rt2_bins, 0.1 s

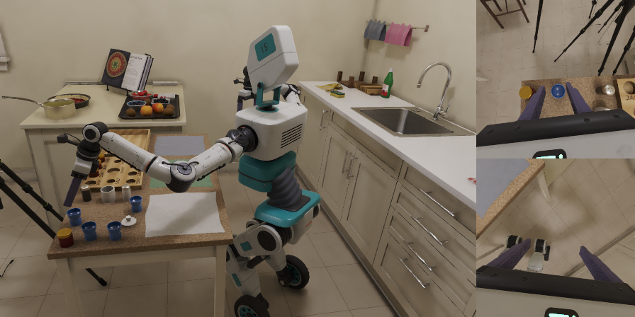R 362 -250 140, 0 0 -100, 0 -100 0, 128. L 319 785 112, 26 35 -90, 81 -58 0, 54. Base. Camera -699 1171 744, 56 -71 -44, -77 -63 4

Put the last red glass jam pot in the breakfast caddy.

0 128 128 128 128 128 128 0 116 138 128 129 127 133 147 128 128 128
